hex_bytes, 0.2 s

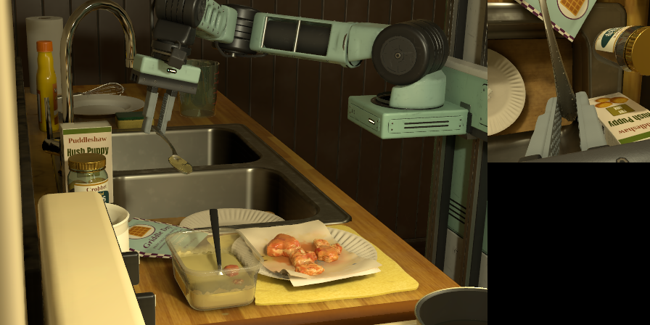R -155 348 1411, -21 97 -13, -87 -25 -42, 17. Camera 639, 0 28 96, 100 -2 0

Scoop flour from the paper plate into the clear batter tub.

7E380580580E80A804FFC
